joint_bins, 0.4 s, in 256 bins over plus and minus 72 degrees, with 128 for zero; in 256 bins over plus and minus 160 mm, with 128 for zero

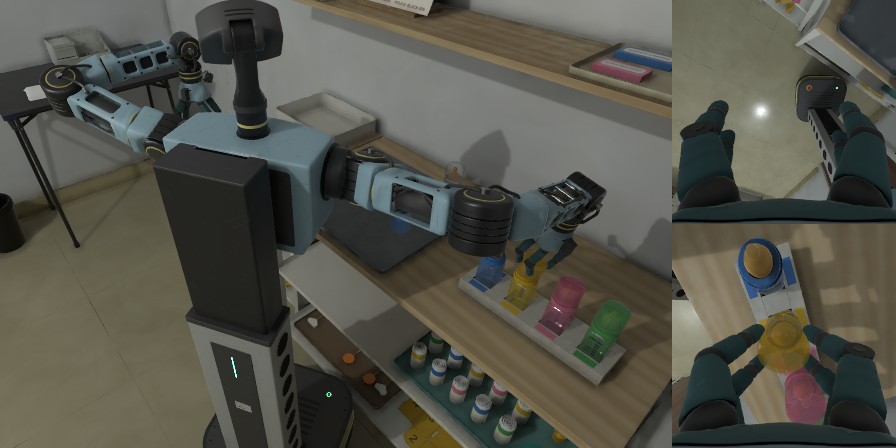R joints 69 130 -84 100 113 -74 15, 199 -613 169, 14 13 -98, 67 -74 0, 38, tips 20 -27 130, 19 27 131, -19 27 131, -19 -27 131. L joints 21 105 -2 128 -66 96 -53, 328 341 289, 0 0 -100, 0 -100 0, 112, tips 19 66 131, 19 -66 131, -19 -66 131, -19 66 131. Torso joints 721. Base. Camera -681 -446 893, 73 27 -62, 34 -94 0

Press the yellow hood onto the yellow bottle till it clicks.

120 125 133 135 116 128 141 51 128 128 128 128 128 128 128 128 128 128 128 128 128 128 128 128 128 128 128 255 128 128 128 128 128 128 128 128 128 128 128 128 128 128 128 128
